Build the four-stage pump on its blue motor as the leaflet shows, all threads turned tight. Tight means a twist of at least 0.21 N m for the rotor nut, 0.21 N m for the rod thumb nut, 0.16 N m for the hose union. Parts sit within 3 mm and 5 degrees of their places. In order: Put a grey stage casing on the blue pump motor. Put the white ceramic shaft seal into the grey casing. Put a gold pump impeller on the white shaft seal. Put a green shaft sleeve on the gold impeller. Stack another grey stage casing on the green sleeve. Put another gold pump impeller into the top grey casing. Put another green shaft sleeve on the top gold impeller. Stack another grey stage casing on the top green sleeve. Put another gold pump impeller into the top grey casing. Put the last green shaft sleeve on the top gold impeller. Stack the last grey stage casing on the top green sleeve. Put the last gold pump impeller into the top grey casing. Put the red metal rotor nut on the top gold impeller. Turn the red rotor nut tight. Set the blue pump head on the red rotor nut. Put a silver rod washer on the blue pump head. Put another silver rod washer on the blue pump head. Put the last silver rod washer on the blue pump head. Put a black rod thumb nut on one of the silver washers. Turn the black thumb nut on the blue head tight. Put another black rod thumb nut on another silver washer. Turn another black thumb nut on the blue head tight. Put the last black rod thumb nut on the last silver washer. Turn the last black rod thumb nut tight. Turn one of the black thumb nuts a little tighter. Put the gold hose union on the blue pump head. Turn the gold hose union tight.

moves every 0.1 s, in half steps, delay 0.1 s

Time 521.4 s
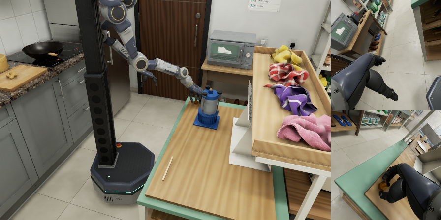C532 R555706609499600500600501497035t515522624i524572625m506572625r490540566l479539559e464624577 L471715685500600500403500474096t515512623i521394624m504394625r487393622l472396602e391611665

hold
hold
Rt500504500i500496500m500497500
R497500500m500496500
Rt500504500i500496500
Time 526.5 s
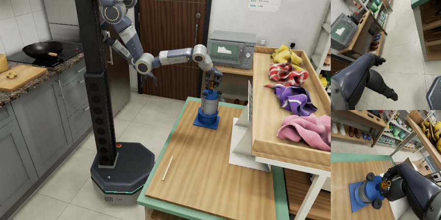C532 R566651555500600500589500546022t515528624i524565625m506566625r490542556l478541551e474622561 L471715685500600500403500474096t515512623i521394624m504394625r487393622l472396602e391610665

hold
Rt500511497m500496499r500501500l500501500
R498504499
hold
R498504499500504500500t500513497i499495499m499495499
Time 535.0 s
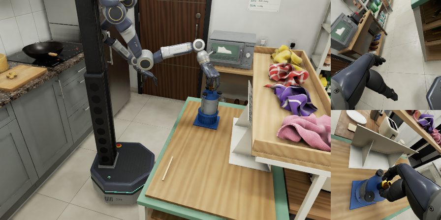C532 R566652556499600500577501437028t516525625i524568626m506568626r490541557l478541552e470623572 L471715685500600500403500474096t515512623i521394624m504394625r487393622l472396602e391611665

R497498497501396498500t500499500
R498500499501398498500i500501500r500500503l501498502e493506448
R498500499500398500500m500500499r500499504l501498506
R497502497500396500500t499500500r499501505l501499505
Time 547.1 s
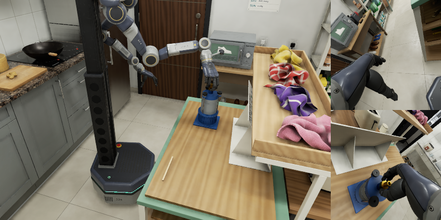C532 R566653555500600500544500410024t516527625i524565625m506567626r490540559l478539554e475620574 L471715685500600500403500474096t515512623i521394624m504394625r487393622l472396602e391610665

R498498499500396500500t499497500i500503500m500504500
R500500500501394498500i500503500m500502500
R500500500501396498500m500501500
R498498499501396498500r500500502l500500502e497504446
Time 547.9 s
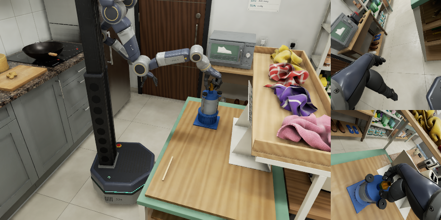C532 R566653555500600499590500543031t515524625i524570625m506570626r490540563l478539557e474622556 L471715685500600500403500474096t515512623i521394624m504394625r487393622l472396602e391611665

R498496499502410501500t500506500i500495500m500495500
R498496499501434498500i500495500m500495500
R496498499501480498500t500501500i500494500m500494500
R497498500500528500500t500503499i500498499m500499499
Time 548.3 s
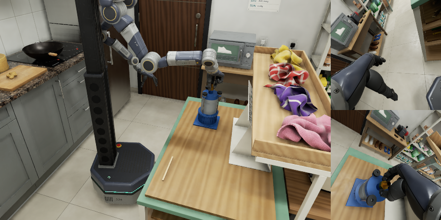C532 R567653555500600500552500586025t516527625i524567626m506566626r490540566l479539560e483615550 L471715684500600500403500474096t515512623i521394624m504394625r487393622l472396602e391611665

R496498502500568500500t500510497i499495498m500496498r500500498l500500499
R496498499500594500500t501517496i499493498m500494497r500500497l500500497
R497498500500604500500t503519495i499492498m500493497
R499498502500606500500t504517495r500500497l501500497
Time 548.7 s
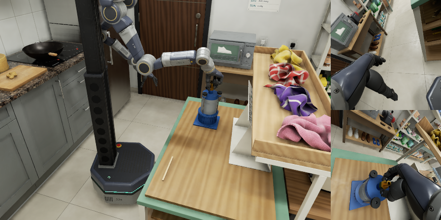C532 R566653555499600500589501546021t513529624i524566625m506565625r490540564l479539558e471623557 L471715684500600500403500474096t515512623i521394624m504394625r487393622l472396602e391611665

R499498502501604498500i498490497m499492497r500500497l501501498e465516543
R499498502500604497500t505517495l501501498e485504560
R499498502498604499500r500500497l500500498
R500498503499604502500
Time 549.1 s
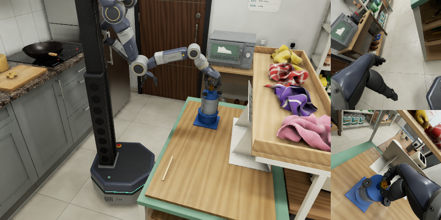C532 R566653555500600501595500470021t514529624i524566625m506564625r490540561l479540555e467625568 L471715684500600500403500474096t515512623i521394624m504394625r487393622l472396602e391611665

R499498502499606502500r500500497l500500498
R500498500498608499500
R500498500498596499500
R500496500497576500500r499501498l500501499
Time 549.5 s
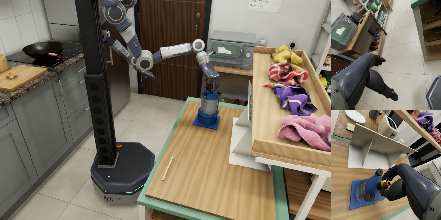C532 R566653555500600501546500411021t514529624i524565625m506564625r491540558l479540553e478618576 L471715685500600500403500474096t515512623i521394624m504394625r487393622l472396602e391611665

R500496500499548502500
R500496500500522500500
Rt505517495r500502499l500501499
hold
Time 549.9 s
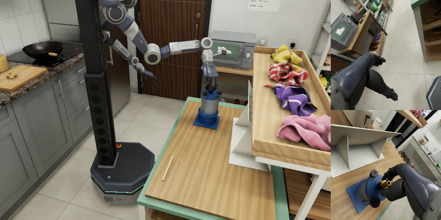C532 R566653555500600500518500402021t514529624i524565625m505564625r490541557l478541552e483614578 L471715685500600500403500474096t515512623i521394624m504394625r487393622l472396602e391611665

hold
R500498500500476500500t502509498i499495499m500497499
R500498500500450500500t499500500i500499500m500499500r500499500l500499501
R500498500500422500500t499499500i500501500m500502500
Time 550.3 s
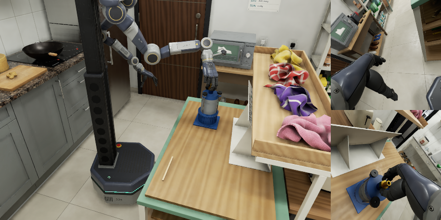C532 R566653555500600500529500404021t515528624i523566625m505564625r490542556l478542551e479617576 L471715685500600500403500474096t515512623i521394624m504394625r487393622l472396602e391611665

R500498500500402500500t500498500i500503500m500503500
R497498500501396498500t500497500i500504500m500504500
R497500500500396500500
R498500499498396499500i500501500
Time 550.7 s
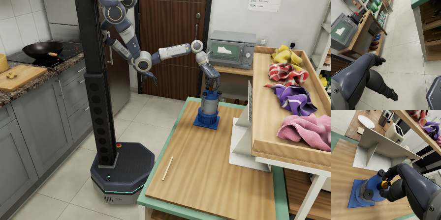C532 R566653556500600500585501448028t514525625i524569626m505568625r490541556l478541552e468624569 L471715685500600500403500474096t515512623i521394624m504394625r487393622l472396602e391611665

R498498499500396500500t500499500m500501500r500499504l501499502e496506445
R497500497500398500500t501499500m501501500r500499503l501499504
R495502496502398501500r500499507l500499503
R496500499502394501500
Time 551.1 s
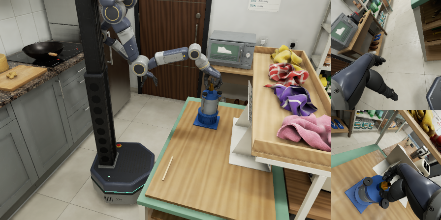C532 R567653555500600499599500513030t514524625i524570626m506569625r490540559l478540554e468625561 L471715685500600500403500474096t515512623i521394624m504394625r487393622l472396602e391611665

R497498500502392501500l500500502
R497498500502408501500r500500502
R497498497501430498500r500500502
R496498499501458498500l501500502
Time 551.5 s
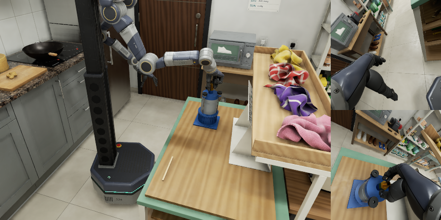C532 R567653555500600500558500582031t515524625i524570626m506569625r490540564l478540557e483615551 L471715685500600500403500474096t515512623i521394624m504394625r487393622l472396602e391611665

R494498501500484500500
Rl500500502
R497500500t500503500i500498500m500498500
Rt500506500i500494500m500495500l500499501
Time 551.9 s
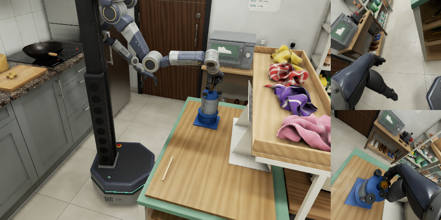C532 R566653555501600500547500588031t515524625i524570626m506569625r490540566l479540559e485614550 L471715685500600500403500474096t515512623i521394624m504394625r487393622l472396602e391611665

hold
Rt500501500i500494500m500495500
Rt500504499i500498499m500499499
Rt501514496i499494498m500495498r500501499l500501499
Rt502524493i498490497m499491496r500500497l501500497
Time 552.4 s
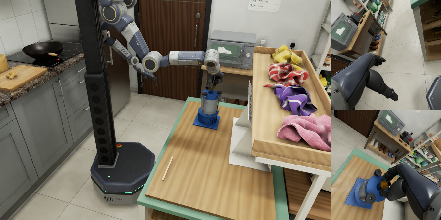C532 R566653555500600500547500588023t515527625i524565625m506565625r490540566l478539559e485614550 L471715685500600500403500474096t515512623i521394624m504394625r487393622l472396602e391611665

Rt502528490i498488496m499489495l501501497
Rt502526491i498487496r500500497
Rt502526491m500488496r500500497l501500498
Rr500500497l500500498
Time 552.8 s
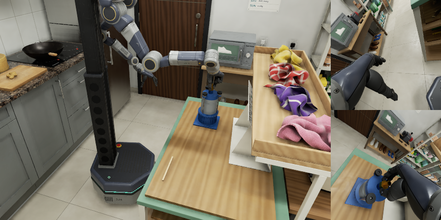C532 R566653555500600500547500588021t515528624i524564625m506564625r490540562l479540556e485614550 L471715684500600500403500474096t515512623i521394624m504394625r487393622l472396602e391611665

Rr500500497l500500498
hold
Rr500501497l500501498
R499498502500516500500
R499498502500538500500
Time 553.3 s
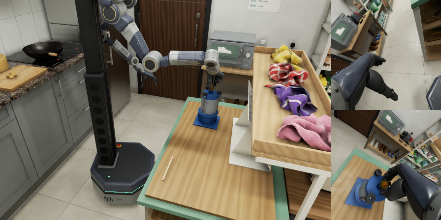C532 R566653555500600500549500587021t515528624i524564625m506564625r491541558l479540553e484615550 L471715684500600500403500474096t515512623i521394624m504394625r487393622l472396602e391611665

R499498502500550500500m500488495r499501499l500501498
R499498502500554500500
R500498500500544500500t503525491r499501499
R500498500500528500500t502519494i499492497m499492496r500501499
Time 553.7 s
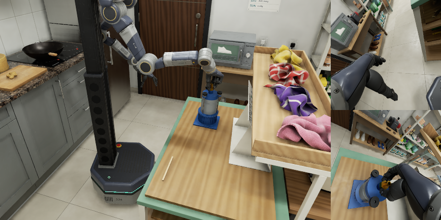C532 R566653555500600500577500564021t514528624i524563625m507565625r490542557l478541551e476620554 L471715685500600500403500474096t515512623i521394624m504394625r487393622l472396602e391611665

R498498499500520500500i499492497m499491496
R498498499500518500500t503521493i499491497r500501499
R500496500500518497500t503519494i498492498
R500498500500518497500t503521493i498491497
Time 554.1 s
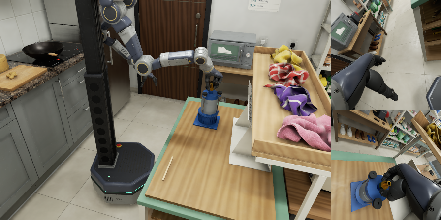C532 R566653555500600500586500551021t515528624i524564625m506565625r490542556l478541551e473622556 L471715685500600500403500474096t515512623i521394624m504394625r487393622l472396602e391611665

R497498500500496500500t503523492i498490497m499490496
hold
Rt503522493
hold
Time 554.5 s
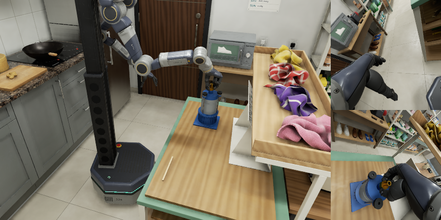C532 R566653555500600500586500551021t515528624i524564625m506565625r490543556l478542551e473622556 L471715685500600500403500474096t515512623i521394624m504394625r487393622l472396602e391611665

hold
Rt501516496i499492498m500493498
Rt500505499i500498499m500498499
R500498500t500499500i500501500m500501500
Rt500505499i499498500m501499500r500498510l501498509
Rt501513497i499495499m500496499r500498508l501498507
Rt501520495i499491498m500492498r500499504l500499503
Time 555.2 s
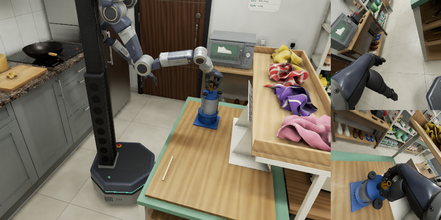C532 R566653555500600500586500551024t515526625i524565626m506565625r490541561l479540555e474622556 L471715685500600500403500474096t515512623i521394624m504394625r487393622l472396602e391611665

Rt502522494i499490497m500491497r500500497l500500498
R500498500500504500500t502523493i498489497m500490496
R500498500500526500500t502525491i498488496m500489495r500500497l501501498
R498498499500550500500t502528490i498487496m499488495r500501497l501501498
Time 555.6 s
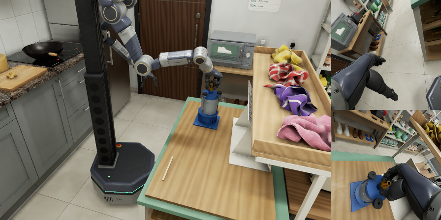C532 R566653555500600500588500548021t516528625i524564625m506564625r490541560l479539555e472623557 L471715684500600500403500474096t515512623i521394624m504394625r487393622l472396602e391611665

R498498499500562500500i498488496l500501498
R498498499498564499500r500501498l500500498
R498498499498562499500t502525492i498490497m500490496r500501498l500501498
R498498499500562500500t502522493i498491497m500491496
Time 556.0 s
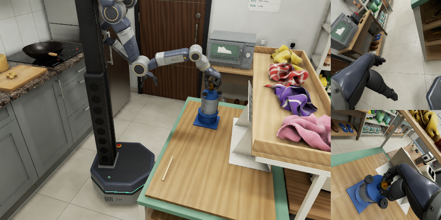C532 R566653555500600500600500504021t515528625i524563625m506564625r490542558l479541552e467625561 L471715685500600500403500474096t515512623i521394624m504394625r487393622l472396602e391611665

R498498499500564500500t502520494i498492498m500492497
R498498499500560500500r499501499
R498498499500538500500t503520494
Rt503521493i498491497m499491496
